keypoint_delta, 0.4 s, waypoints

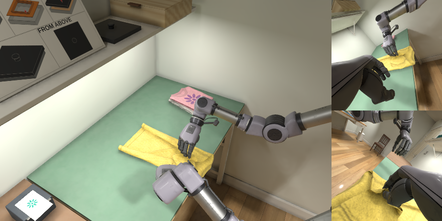R 114 889 828, -11 98 -19, -48 -22 -85, 0, tips 15 46 121, 21 59 125, 5 56 125, -11 52 122, -29 53 109. L 28 811 599, 0 99 17, -2 17 -98, 34, tips 15 -22 124, 23 -71 125, 5 -72 125, -13 -72 122, -33 -72 110. Base. Camera 938, 0 61 79, 100 -1 0

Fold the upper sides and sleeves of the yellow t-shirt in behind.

R491505487499500495500499495t503520490i499483493m500492497r500501500l499501500 L500500500500499504500501495t500500500i500500500m500500500r500500500l500500500
